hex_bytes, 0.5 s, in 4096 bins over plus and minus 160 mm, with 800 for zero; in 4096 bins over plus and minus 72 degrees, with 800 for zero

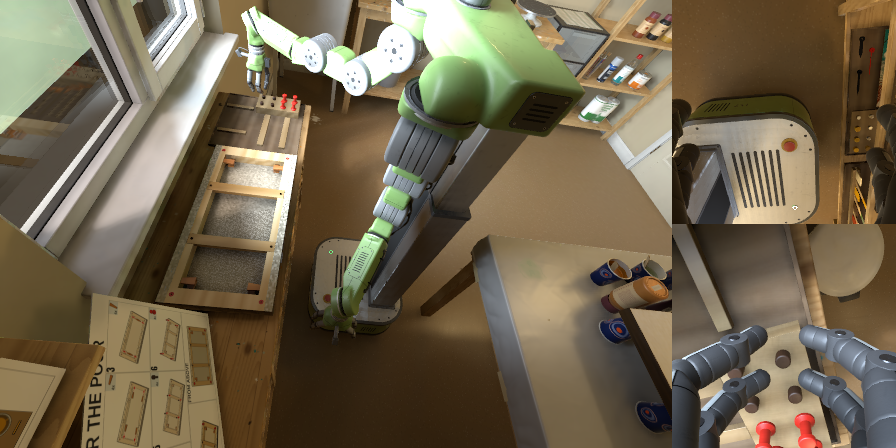R -218 775 1207, 0 100 0, 30 0 95, 22, tips 19 -19 147, 18 19 146, -18 18 146, -18 -19 147. L 143 1064 299, 0 100 0, -99 0 16, 126, tips 18 74 147, 18 -74 147, -18 -74 147, -18 74 147. Base. Camera 1636, 12 82 56, 99 -14 0

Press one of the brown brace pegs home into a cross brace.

7F67F39558017FE80ED4E800800800800800800800800800800800800800800800800800800000800800800800800800800800800800800800800800800
